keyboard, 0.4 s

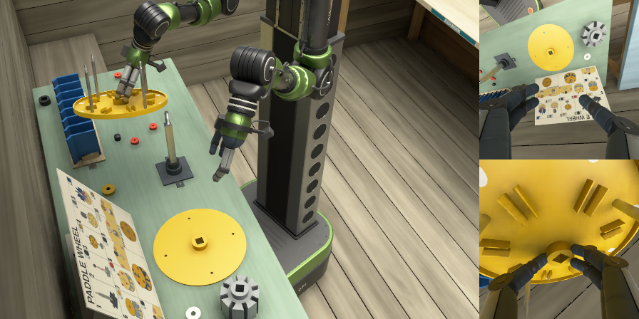R -336 929 1174, -40 74 -55, 18 -52 -83, 32, tips 0 -25 145, 12 25 146, -12 24 146. L -53 837 815, -35 94 0, 1 0 -100, 60, tips 0 39 145, 12 -38 147, -12 -38 147. Base. Camera 1230, 0 71 70, 100 1 0

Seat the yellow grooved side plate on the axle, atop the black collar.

R> d33 r1 s11 i7 q15 j3 x15 index 0 1 0 middle 0 2 1
